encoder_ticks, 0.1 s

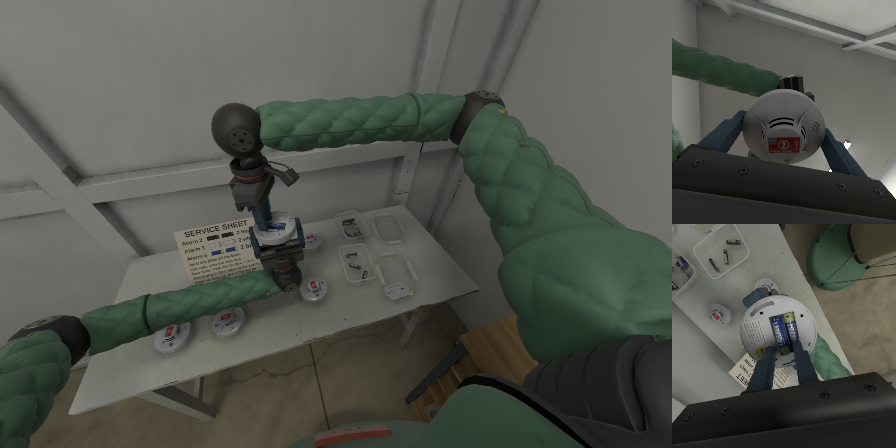R joints 95 30 -87 124 96 -92 24, 572 18 402, 1 0 -100, -94 35 -1, 26. L joints 55 30 -93 110 -126 -98 97, 568 -1 378, 0 0 100, 0 100 0, 99. Torso joints 754. Base. Head -17 42. Camera 145 -25 759, 70 -22 -68, -29 -96 0
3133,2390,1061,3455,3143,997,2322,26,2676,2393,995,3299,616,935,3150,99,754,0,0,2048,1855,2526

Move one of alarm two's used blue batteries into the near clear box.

3133,2390,1061,3454,3143,997,2321,0,2677,2393,996,3300,616,936,3151,89,753,0,0,2048,1856,2526
